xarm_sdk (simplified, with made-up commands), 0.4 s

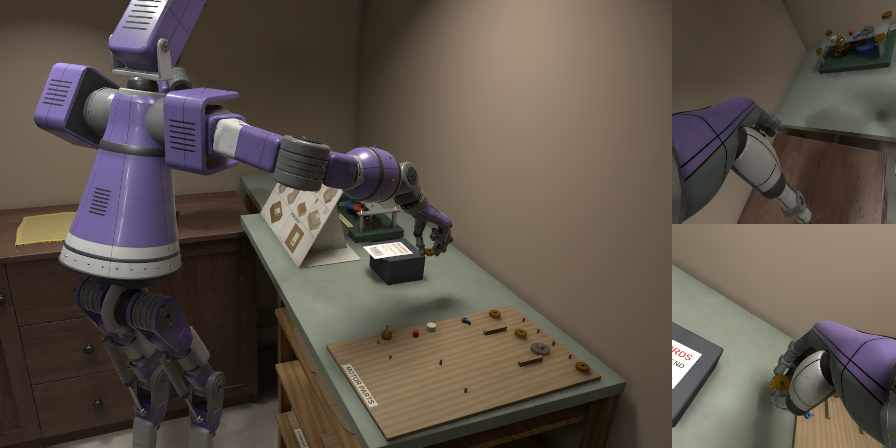R 241 -672 140, 0 0 -100, 65 -76 1, 19, tips 15 30 124, 24 64 125, 7 64 125, -10 43 56. L 494 175 246, 0 0 -100, -100 0 0, 96, tips 15 12 123, 21 -106 124, 4 -106 125, -13 -107 122. Base. Camera -980 -946 725, 84 37 -39, 41 -91 4
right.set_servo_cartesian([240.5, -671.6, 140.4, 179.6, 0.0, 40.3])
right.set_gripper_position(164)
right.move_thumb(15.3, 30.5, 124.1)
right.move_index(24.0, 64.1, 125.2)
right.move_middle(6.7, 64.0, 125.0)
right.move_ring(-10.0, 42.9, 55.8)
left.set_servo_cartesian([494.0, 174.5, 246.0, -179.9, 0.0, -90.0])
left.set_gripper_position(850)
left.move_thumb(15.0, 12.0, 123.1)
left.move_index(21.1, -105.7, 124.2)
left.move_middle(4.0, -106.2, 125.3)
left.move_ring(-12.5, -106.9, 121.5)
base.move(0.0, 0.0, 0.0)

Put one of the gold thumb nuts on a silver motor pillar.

right.set_servo_cartesian([242.3, -671.1, 140.5, 179.7, 0.1, 40.3])
right.set_gripper_position(30)
right.move_thumb(16.2, 43.8, 119.9)
right.move_index(22.7, 56.9, 123.2)
right.move_middle(6.5, 57.1, 122.2)
right.move_ring(-9.9, 42.1, 56.2)
left.set_servo_cartesian([495.6, 175.1, 245.3, -180.0, 0.0, -90.0])
base.move(22.1, 0.6, 8.3)
